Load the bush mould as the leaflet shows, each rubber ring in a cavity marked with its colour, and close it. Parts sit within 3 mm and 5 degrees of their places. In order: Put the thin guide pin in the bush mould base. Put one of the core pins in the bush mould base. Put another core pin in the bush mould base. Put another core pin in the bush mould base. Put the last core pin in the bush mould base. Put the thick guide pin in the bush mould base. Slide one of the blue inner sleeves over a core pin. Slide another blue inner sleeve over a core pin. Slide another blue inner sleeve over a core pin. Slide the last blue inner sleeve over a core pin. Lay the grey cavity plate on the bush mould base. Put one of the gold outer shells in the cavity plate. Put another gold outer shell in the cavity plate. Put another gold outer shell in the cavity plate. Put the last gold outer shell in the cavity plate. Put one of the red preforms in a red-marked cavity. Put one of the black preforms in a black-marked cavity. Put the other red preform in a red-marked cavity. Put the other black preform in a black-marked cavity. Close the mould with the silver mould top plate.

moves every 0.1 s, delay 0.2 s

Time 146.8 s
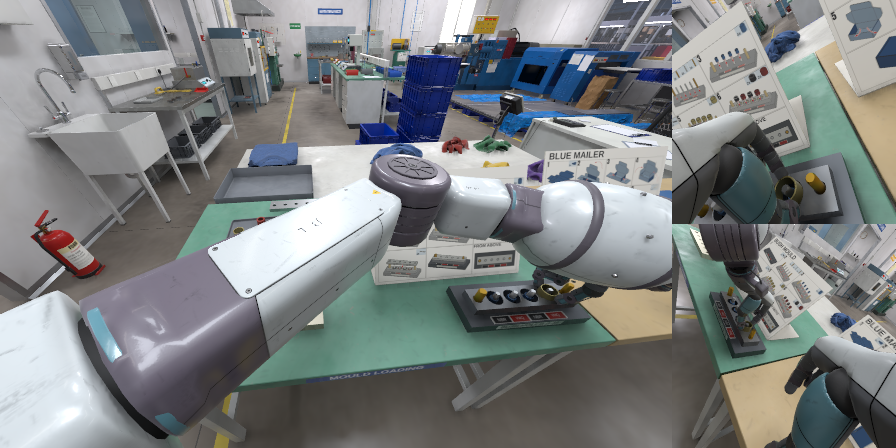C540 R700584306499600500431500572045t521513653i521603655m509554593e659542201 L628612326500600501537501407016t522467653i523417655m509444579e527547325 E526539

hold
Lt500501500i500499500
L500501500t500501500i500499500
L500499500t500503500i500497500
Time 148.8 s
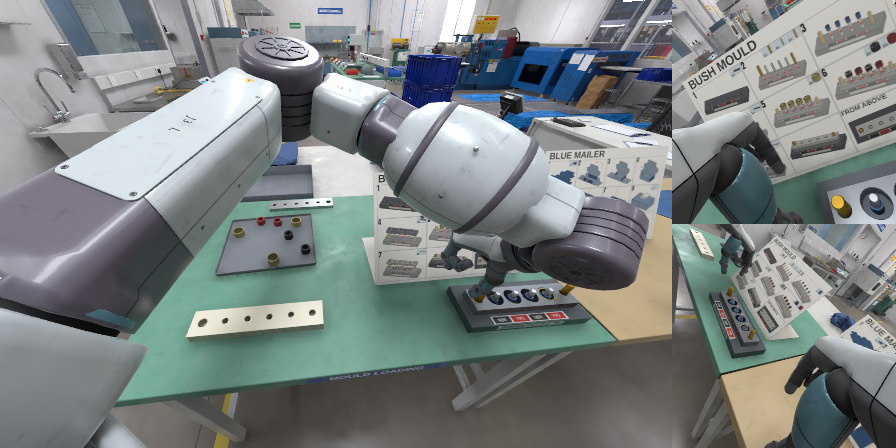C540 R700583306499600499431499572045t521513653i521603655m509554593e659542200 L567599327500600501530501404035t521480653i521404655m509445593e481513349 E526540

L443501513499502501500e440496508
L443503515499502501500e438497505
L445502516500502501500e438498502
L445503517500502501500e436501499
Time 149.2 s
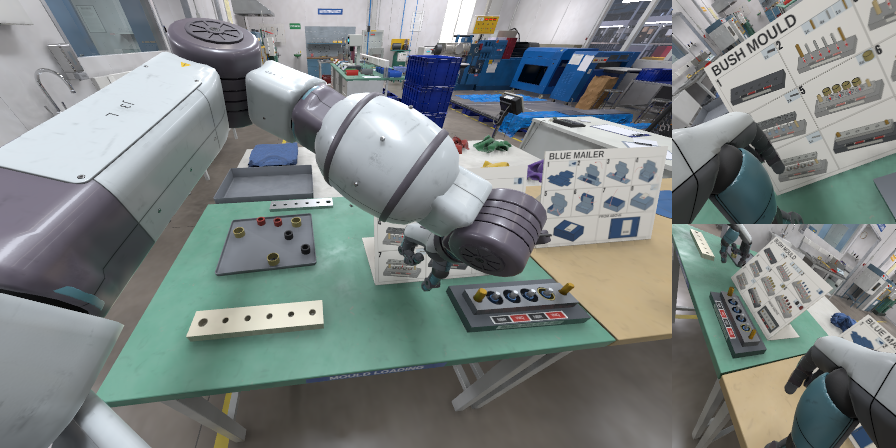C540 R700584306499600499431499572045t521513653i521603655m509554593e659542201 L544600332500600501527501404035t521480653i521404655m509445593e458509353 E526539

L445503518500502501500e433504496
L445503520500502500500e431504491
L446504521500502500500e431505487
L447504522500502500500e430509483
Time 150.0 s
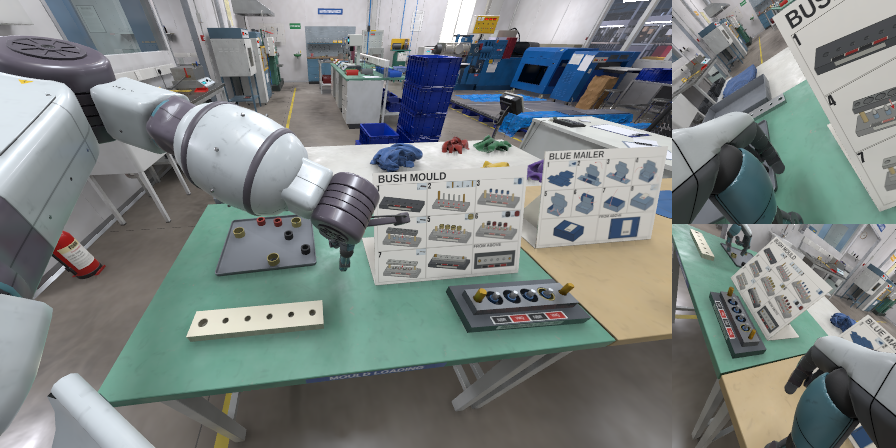C540 R700584306499600500431499573045t521513653i521603655m509554593e659542201 L500602349499600500520500402035t521480653i521404655m509445593e402513347 E526539

L448506526e439517462
L449506526500502500500e441520459
L450504528501502500500e446522458
L449508527500503500500e450529456
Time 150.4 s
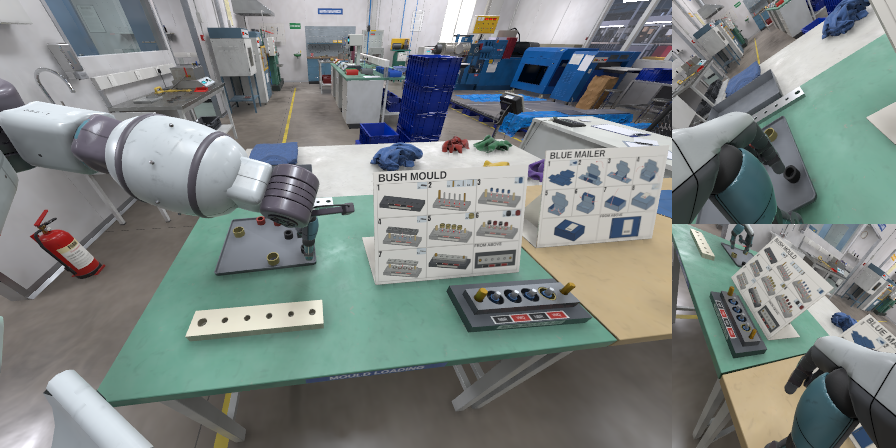C540 R700583306499600499431500572045t521513653i521603655m509554593e659542201 L479604359499600500517500401035t521480653i521404655m509445593e375521334 E526539

L450506528e456529457
L449508528500502500500e462526457
L450507528501502500500
L450506529501503500500
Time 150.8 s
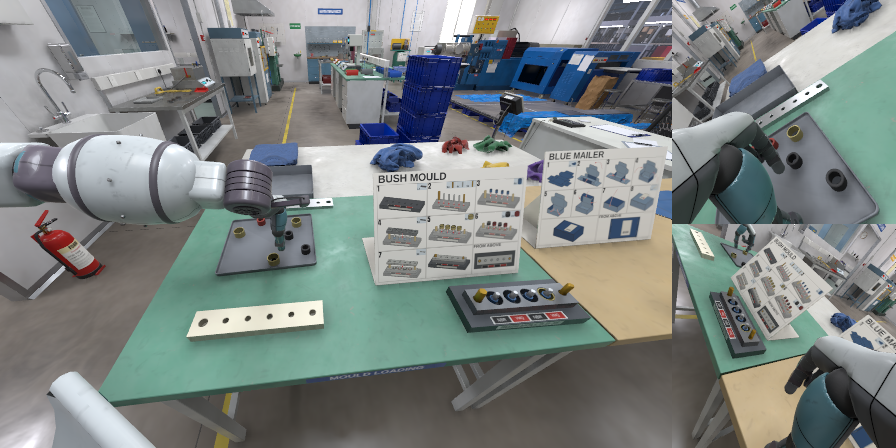C540 R700584306499600500431499572045t521513653i521603655m509554593e659542201 L462607369500600499514499401035t521480653i521404655m509445593e355531317 E526539

L450508528501503500500
L450509528
L451510527501502500500
L455509526501502500500
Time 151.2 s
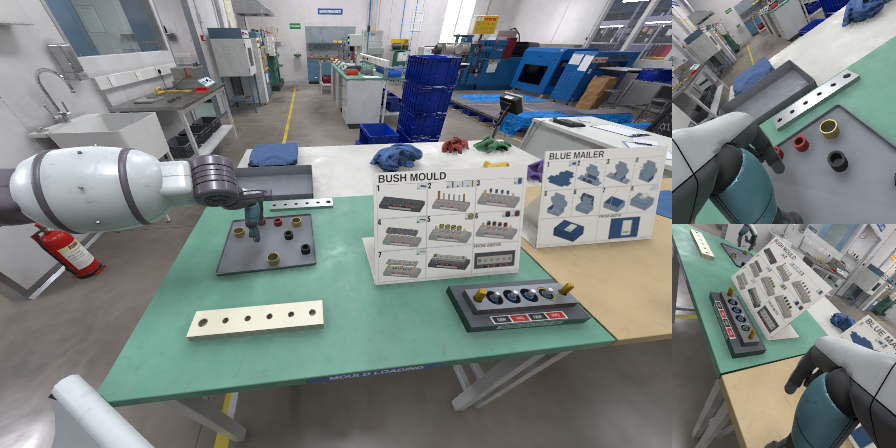C540 R700584306499600500431499572045t521513653i521603655m509554593e659542201 L439610383499600499509499400035t521480653i521404655m509445593e343539301 E526539

L461509522500502500500
L471509516e494506486
L481508511501501500500e496505492
L491505505e499504496
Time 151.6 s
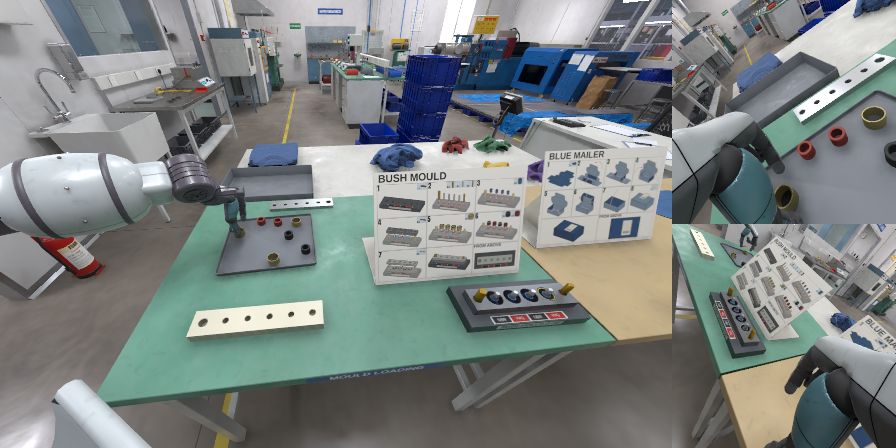C540 R700583306499600500431499572045t521513653i521603655m509554593e659542201 L422614393500600499507499400035t521480653i521404655m509445593e337542292 E526539

hold
hold
L500500500
hold
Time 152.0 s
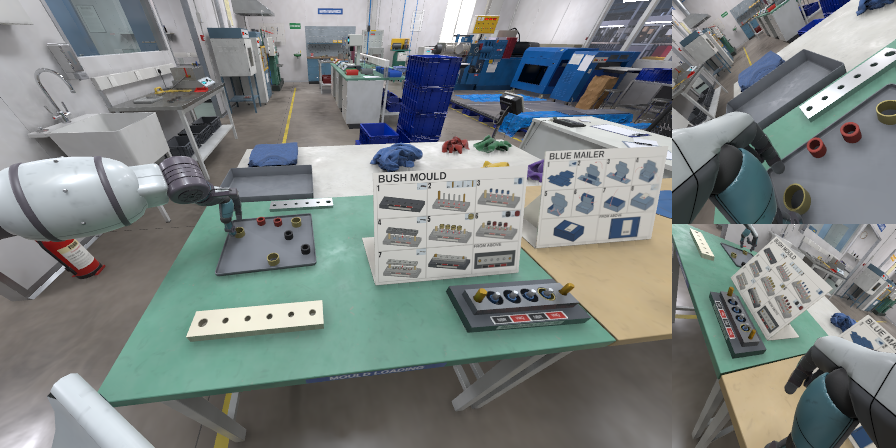C540 R700583306499600500431500572045t521513653i521603655m509554593e659542201 L419616395500600500506500400035t521480653i521404655m509445593e336544289 E526539

L500503500t500497500i500504500
L500509500t500493500i501507500
L500514500t500490500i501510500
L500515500t500489500i501511500
L500511500t500490500i500506500
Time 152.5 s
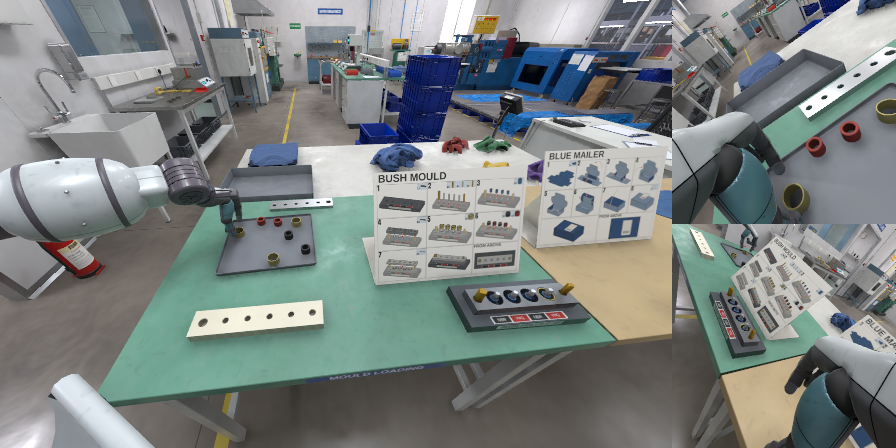C540 R700584306499600500431500572045t521513653i521603655m509554593e659542201 L419617395500600500506500400031t521478653i522407655m509445593e336544290 E526539

L500505500t500498500i501506500
Lt500502500i500503500
Lt500498499i501508498m500500498
Lt501491498i501510497m500501496
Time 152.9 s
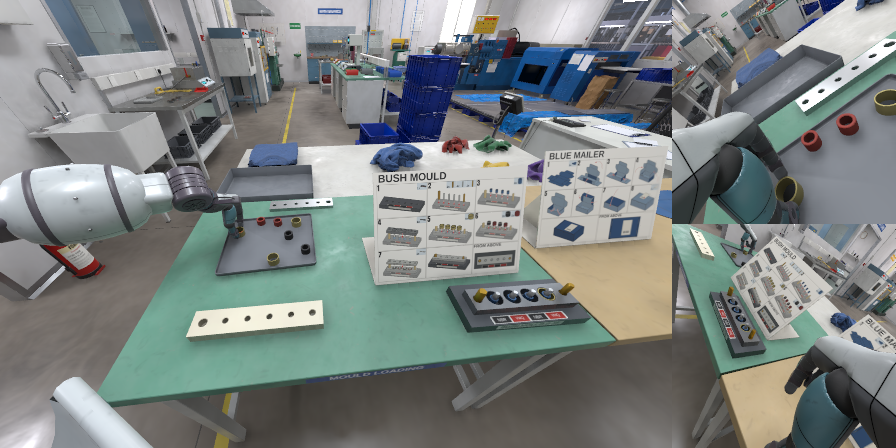C540 R700584306499600499431500572045t521513653i521603655m509554593e659542201 L419621395500600500506500400017t521468653i523416655m509445593e337543290 E526539

Lt501488497i501510497
L500498500t501487498i501510498m500500496
L500494500t501488498m500500496
L505489498m500500496
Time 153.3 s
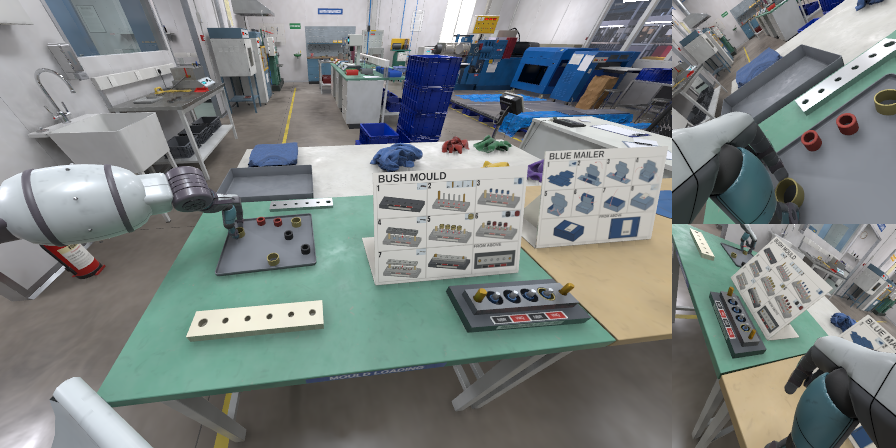C540 R700584306499600500431500572045t521513653i521603655m509554593e659542201 L419621395500600500506500400016t521469653i523419654m509446589e337543290 E526539

L515484493500501500500m500500496
L528481487500502500500
L539482482499502500500m500500496
L546485478499502500500
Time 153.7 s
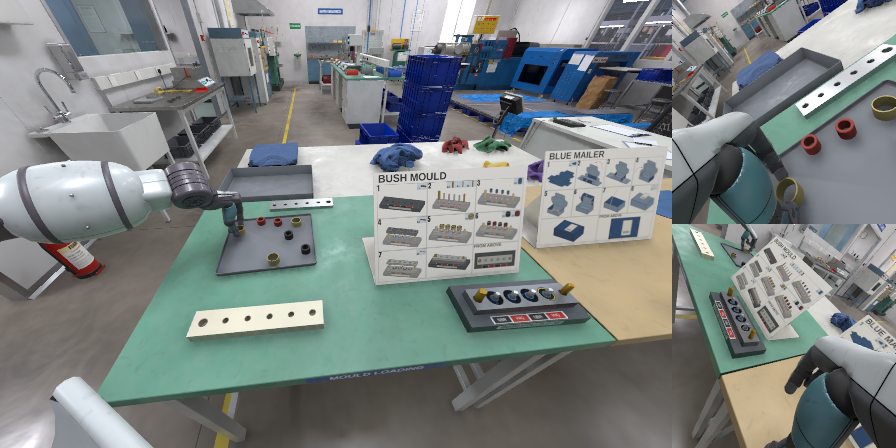C540 R700583306499600499431500572045t521513653i521603655m509554593e659542201 L421618393500600500506500400015t521468653i523418655m509446585e337543291 E526539

L550486476500502500500m500500497
L551488475500503500500m500499498
L551489474
Re500501500 L551490473499503500500e522484533
